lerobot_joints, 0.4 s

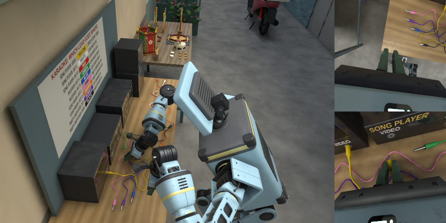R joints 129 19 -110 103 50 -70 96, 599 -46 819, 63 2 -77, 3 -100 0, 10. L joints 145 70 -73 124 107 -109 58, 405 326 1058, 24 0 -97, 1 -100 0, 12. Torso joints 320. Base. Camera 312 960 1934, 5 -80 -60, -99 -10 4
{"right_j1.pos": 128.9, "right_j2.pos": 19.3, "right_j3.pos": -109.8, "right_j4.pos": 103.4, "right_j5.pos": 50.0, "right_j6.pos": -70.0, "right_j7.pos": 95.6, "right_grip.pos": 9, "left_j1.pos": 144.9, "left_j2.pos": 69.5, "left_j3.pos": -73.1, "left_j4.pos": 123.8, "left_j5.pos": 107.0, "left_j6.pos": -108.8, "left_j7.pos": 57.9, "left_grip.pos": 10, "t1.pos": 319.8, "forward.pos": 0.0, "left.pos": 0.0, "turn_left.pos": 0.0}

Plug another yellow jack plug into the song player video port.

{"right_j1.pos": 128.6, "right_j2.pos": 19.9, "right_j3.pos": -110.5, "right_j4.pos": 97.4, "right_j5.pos": 51.0, "right_j6.pos": -65.5, "right_j7.pos": 90.3, "right_grip.pos": 0, "left_j1.pos": 144.6, "left_j2.pos": 69.7, "left_j3.pos": -73.3, "left_j4.pos": 124.0, "left_j5.pos": 106.7, "left_j6.pos": -108.4, "left_j7.pos": 57.8, "left_grip.pos": 10, "t1.pos": 322.3, "forward.pos": 0.1, "left.pos": -0.1, "turn_left.pos": 0.0}
